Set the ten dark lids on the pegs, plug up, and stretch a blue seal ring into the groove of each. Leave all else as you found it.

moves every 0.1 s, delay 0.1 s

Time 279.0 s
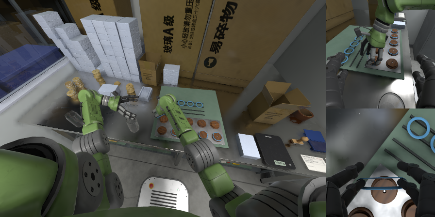C552 R493672370479591535582497557060t519462647i518538647m482540646r482461646e534607278 L455634356591540504504501400126t519573646i518427647m482427647r482573647e433603285

R489503455491461489500m500504501
R490503454490462487500
R489503455490463486500
R490504457491465486500
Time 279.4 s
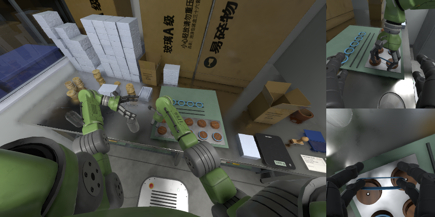C552 R488673351482598512539496592060t519462647i518538647m482538647r482461646e533605274 L455634356591540504504501400126t519573646i518427647m482427647r482573647e433603285

R494502473494477491500r500494501
R498500489
R501500497499498499500
Rm500505500e499526502
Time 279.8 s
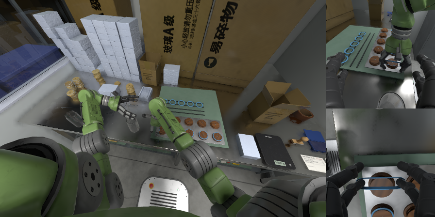C552 R486674342491600502513499599060t519462647i518538647m482538647r482461647e530603274 L455634356591540504504501400126t519573646i518427647m482427647r482573647e434603285

hold
Rr500495500
R500500499
R499506500499500500500
R499512501r500495500
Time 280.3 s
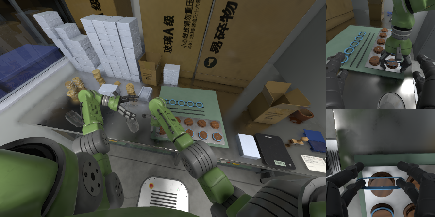C552 R486674342491600502513499599060t519462647i518538647m482538647r482461647e529603274 L455634356591540504504501400126t519573646i518427647m482427647r482573647e434603285

R500515501
R501513500r500495500
R504508499
R506503498r500495500
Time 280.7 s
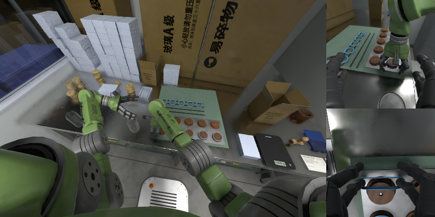C552 R486680343492600501513500599060t519462647i518538647m482538647r482462647e529605275 L455634356591540504504500400126t519573646i518427647m482427647r482573647e434603285

R507498498500500501500m500506501r500495500
R508497497500500502500
R509497497501500503500r500495500
R510497498501500503500
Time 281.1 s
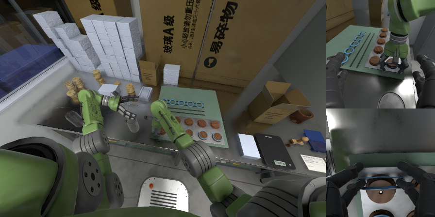C552 R488680342490600501513501599060t519462647i518538647m482538647r482462647e530606274 L455634356591540504504501400126t519573646i518427647m482427647r482573647e434603285

R511498498500500502500
R511498497500500502500m500506500
R512498498500500504500
R514498498501500504500
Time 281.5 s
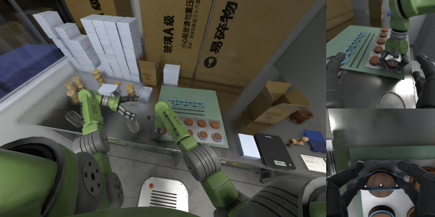C552 R492679342487599501513500599060t519462647i518538647m482538647r482462646e534606272 L455634356591540504504501400126t519573646i518427647m482427647r482573647e434603285

R514497497501500504500
R514497496500500503500r500494500
R515496497500500503500m500506499
R515495498501500504500
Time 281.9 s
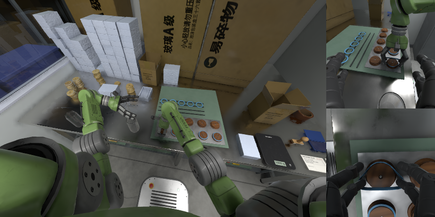C552 R497678341481598502513500599060t519462647i518538647m482538647r482463646e538607268 L455634356591540504504501400126t519573646i518427647m482427647r482573647e434603285

R514495498501500505500
R513495497501500506500
R510496497501500506500r500493500
R507496498501500507500
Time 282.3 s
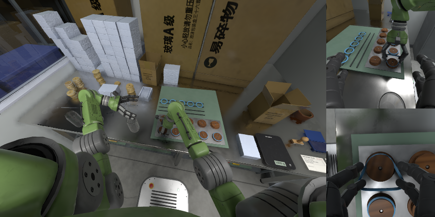C552 R501676340473596503513500599060t519462647i518538647m482537646r482463646e542607265 L455634356591540504504500400126t519573646i518427647m482427647r482573647e434603285

R506497499501500507500
R505498499501500507500
R505498499501500507500m500507501
R504497499501500507500
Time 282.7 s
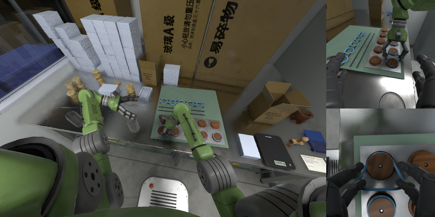C552 R502676340463593505513500599060t519462647i518538647m482537646r482463646e544608263 L455634356591540504504500400126t519573646i518427647m482427647r482573647e434603285

R506497498501500508500m500507501r500492501
R507498498501500511500m500507500
R509499498502500514500
R510499498502500516500r500493500
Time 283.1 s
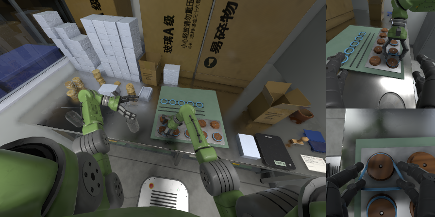C552 R503675340451587506513500599060t519462647i518538647m482538647r482462647e547610261 L455634356591540504504500400126t519573646i518427647m482427647r482573647e434603285

R508499499502500511500
R505499499
hold
Rr500494499
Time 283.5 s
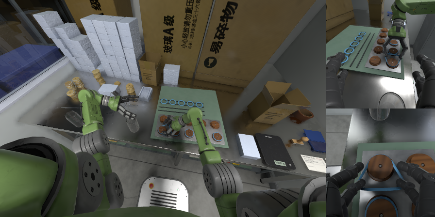C552 R504675340438578508513500599060t519462647i518538647m482538647r482462647e549612259 L455634356591540504504500400126t519573646i518427647m482427647r482573647e434603285

R504499499500500501500
R506500499500500506500
R508501498501500512500
R509501498502500516500
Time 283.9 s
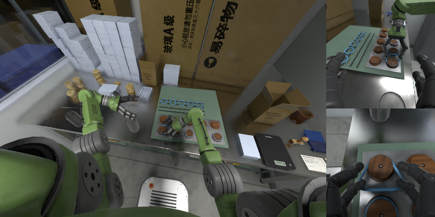C552 R505675340436576508513501599060t519462647i518538647m482538647r482462646e549612259 L455634356591540504504500400126t519573646i518427647m482427647r482573647e434603285

R507500498502500516500m500501500r500499500
R503499499502500510500m500496500r500504500
Rm500494500r500505500
hold
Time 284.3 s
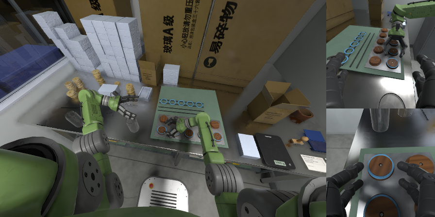C552 R506675340422562510513501599060t519462647i518538647m482542647r482458646e551615260 L455634356591541504504501400126t519573646i518427647m482427647r482573647e433603285

hold
hold
hold
hold
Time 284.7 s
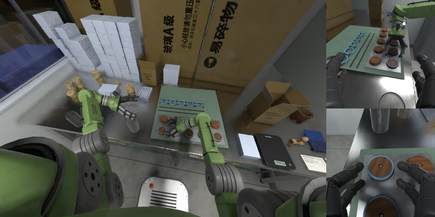C552 R506675340422562510513500599060t519462647i518538647m482538647r482461646e551615259 L455634356591540504504501400126t519573646i518427647m482427647r482573647e433603285

hold
hold
hold
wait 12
R490499502500500496500
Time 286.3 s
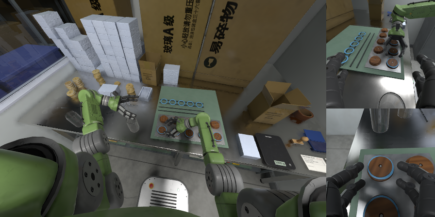C552 R506675340422562510513500599060t519462647i518538647m482538647r482461646e551615259 L455634356591540504504501400126t519573646i518427647m482427647r482573647e433603285

R479498506499500492500
R473497508499500490500
R474498507499500490500
R474499507499500490500
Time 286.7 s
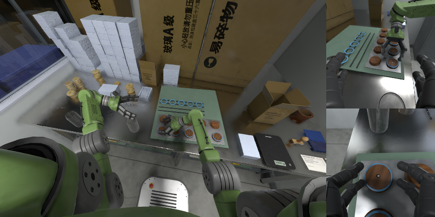C552 R498674343429570509513500599060t519462647i518538647m482538647r482461646e549614261 L455634356591540504504501400126t519573646i518427647m482427647r482573647e433603285

R474499507499500490500
R474498507499500490500
R477499506499500491500
R485507503500500494500
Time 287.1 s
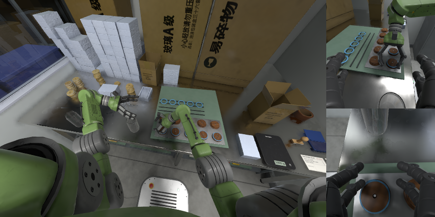C552 R487674346440580507512500599060t519462647i518538647m482538647r482461646e544612266 L455634356591540504504501400126t519573646i518427647m482427647r482573647e433603285

R496514500
R504511500
R508503502
R507498502
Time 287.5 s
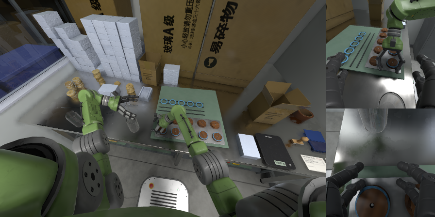C552 R486679347443582507512500599060t519462647i518538647m482538647r482461646e541612269 L455634356591540504504501400126t519573646i518427647m482427647r482573647e434603285

R505496500
R503495499r500502500
R502494499
R501493500r500503500
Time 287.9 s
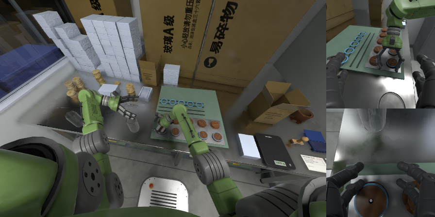C552 R487678347443582507513500599060t519462647i518538647m482538647r482460647e542612269 L455634356591540504504501400126t519573646i518427647m482427647r482573647e434603285

R501493500
R499493499r500504500
R499493497r500504500
R507495494
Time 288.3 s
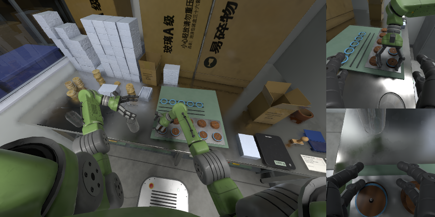C552 R487675347443582508513500599060t519462647i518538647m482538647r482462647e542611269 L455634356591540504504501400126t519573646i518427647m482427647r482573647e433603285

R518498491r500499500
R524500490500500501500r500499500
R525500490
R525500490r500499500
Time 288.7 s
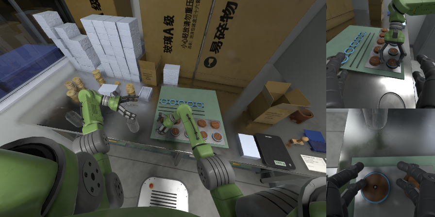C552 R494674344442581508513500599060t519462647i518538647m482538647r482463647e544611265 L455634356591540504504501400126t519573646i518427647m482427647r482573647e433603285

R524500491
R524500491500500501500
R523500491
R515500493
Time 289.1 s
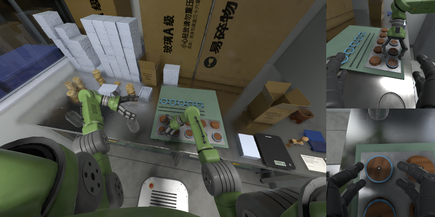C552 R504674341441581508513500599060t519462647i518538647m482538647r482462647e548611260 L455634356591540504504500400126t519573646i518427647m482427647r482573647e433603285

hold
hold
hold
R501491504499503498500t500506500i500494500m500494500r500506500
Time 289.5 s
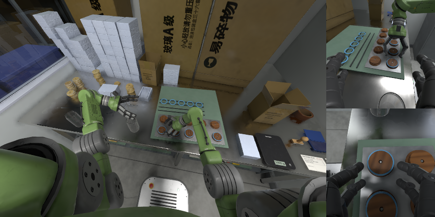C552 R506674340441581508513500599060t519462647i518538647m482538647r482462647e548611259 L455634356591540504504501400126t519573646i518427647m482427647r482573647e433603285

R501484511497508496500t500511500i500489500m500489500r500511500
R500485521495515492500t500512500i500488500m500488500r500512500
R500493528493520488500t500513500i500488500m500488500r500512500
R500497533492523486500t500513500i500488500m500487500r500512500
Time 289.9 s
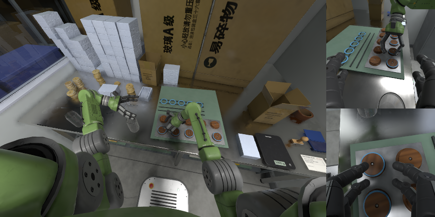C552 R506670346450586511528503596039t519473647i518528647m482528647r482472647e547608262 L455634356591540504504501400126t519573646i518427647m482427647r482573647e433603285

R499498535493524486500t500512500i500488500m500487500r500512500
R499497535494525487500t500506500i500493500m500494500r500506500
R500497535495526488500t500503500i500495500m500494500r500506500
R502497535497527490500t500503499i500497499m500496499r500504499
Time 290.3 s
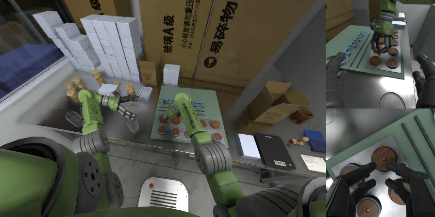C552 R507670361472595515560505580014t519486647i518516647m482516647r482483647e542603274 L455634356591540504504500400126t519573646i518427647m482427647r482573647e433603285

R502498536499527493500t500508497i500491496m500489496r500510496
R502499536502527496500t500502499i500498499m500497499r500502499
R503500535505528497500t500498501i500500501m500501501r500499501
R504500534508528500500r500497502
